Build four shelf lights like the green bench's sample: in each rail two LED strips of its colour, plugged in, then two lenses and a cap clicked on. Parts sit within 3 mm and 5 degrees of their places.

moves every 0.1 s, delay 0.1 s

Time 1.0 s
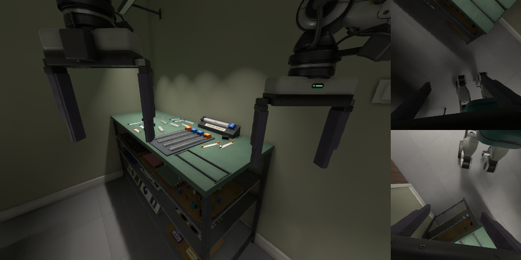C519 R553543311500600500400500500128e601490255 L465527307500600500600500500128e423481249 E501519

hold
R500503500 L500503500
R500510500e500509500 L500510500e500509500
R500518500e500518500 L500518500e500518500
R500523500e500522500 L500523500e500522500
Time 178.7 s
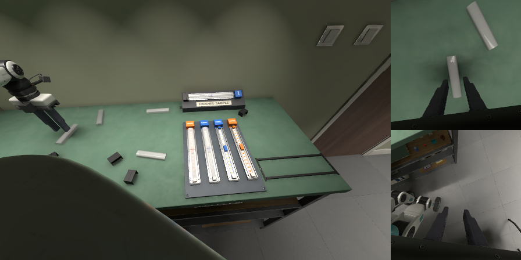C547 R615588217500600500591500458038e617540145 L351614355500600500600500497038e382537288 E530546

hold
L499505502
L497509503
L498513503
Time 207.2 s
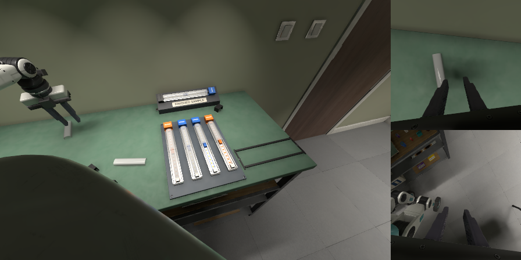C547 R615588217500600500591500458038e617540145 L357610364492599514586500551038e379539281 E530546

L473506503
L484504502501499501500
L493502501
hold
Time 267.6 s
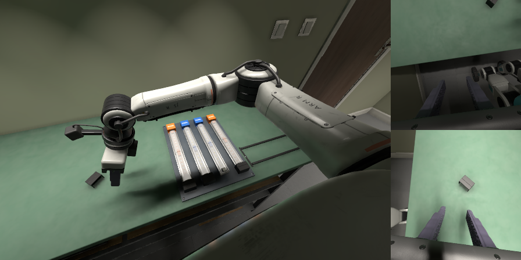C547 R437608298462592495488501599053e535538319 L393588228500600500594500534053e386538155 E476546

R455501505502530508500
R464500504502524506500
R477501504502516504500
R487501503502509503500
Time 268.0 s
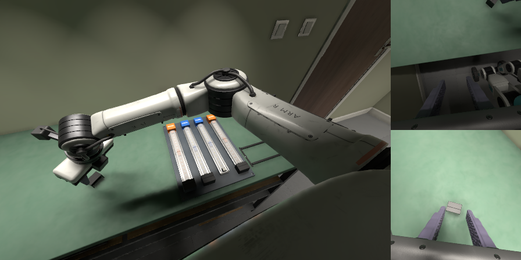C547 R417608299455588515533501594053e518539311 L393588228500600500594500534053e386538155 E476546

R494500502502504502500
hold
hold
R500500500500500500500
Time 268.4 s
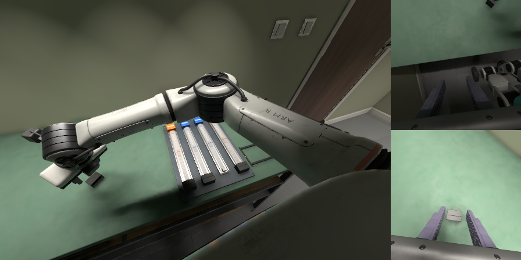C547 R413608300455587521541500591053e515539308 L393588228500600500594500534053e386538155 E476546

R500502500
R500509500
R500517499
R500522499
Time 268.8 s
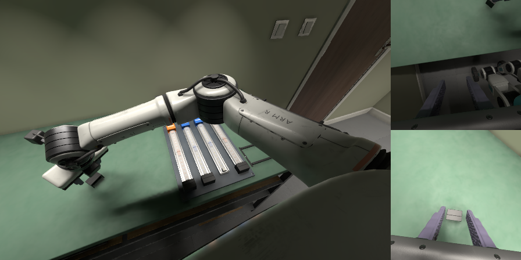C547 R413611300455587521541500591053e515540308 L393588228500600500594500534053e386538155 E476546

R500522500
R500515500
R500509499
R500504500
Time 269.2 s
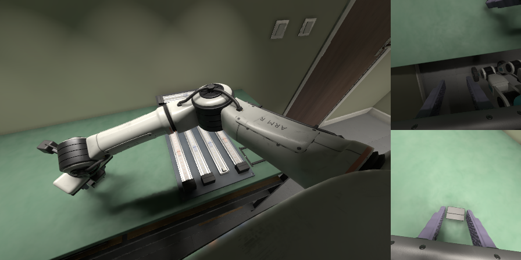C547 R413619300455587521541500591053e514545307 L393588228500600500594500534053e386538155 E476546

hold
hold
R500500500500501500460
R500500500500501500460
R500500500500500500460
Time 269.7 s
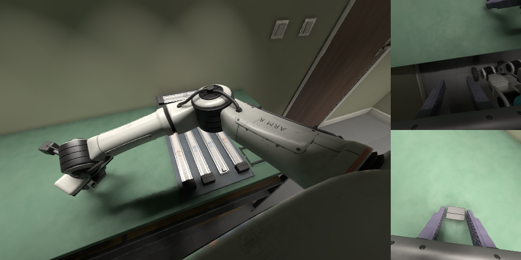C547 R413619300455587521542500591053e514545307 L393588228500600500594500534053e386538155 E476546

hold
hold
R500500500500500500490
R500500500500500500490
